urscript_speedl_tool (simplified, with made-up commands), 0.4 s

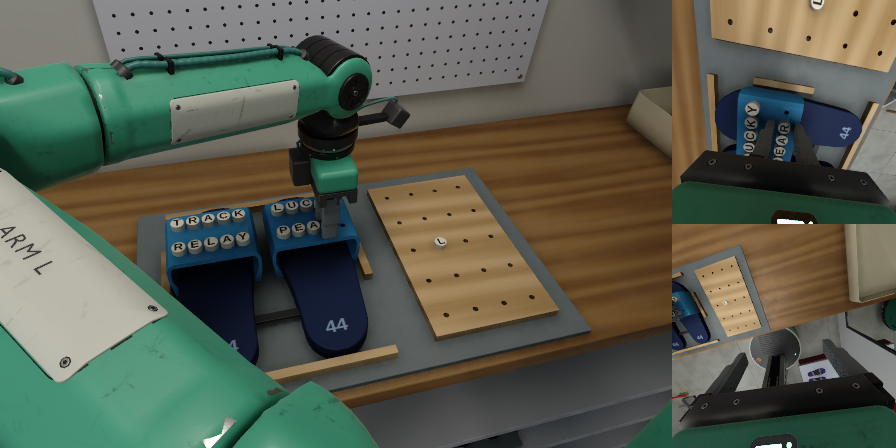R 419 165 484, 0 100 0, 99 0 15, 110. L -1 471 500, 0 100 -1, 25 -1 -97, 28. Camera 565, 2 69 72, 100 -3 0

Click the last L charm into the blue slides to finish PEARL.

right: speedl(in_tool([0.000, 0.000, 0.000, 0.00, 0.00, 0.00]), a=5)
right: rq_move(0)
left: speedl(in_tool([0.039, 0.003, -0.064, 0.00, 0.00, 0.00]), a=5)
left: rq_move(190)
